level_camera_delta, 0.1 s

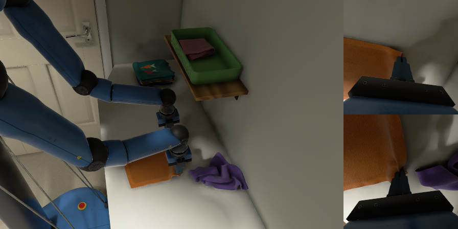R 93 921 617, 8 100 2, 96 -9 26, 3. L 47 899 813, 9 99 10, 96 -11 26, 3. Base. Camera 1759, 5 70 72, 100 -7 0

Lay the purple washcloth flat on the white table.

R488484496502500494500 L488485497501500495497 B500500500
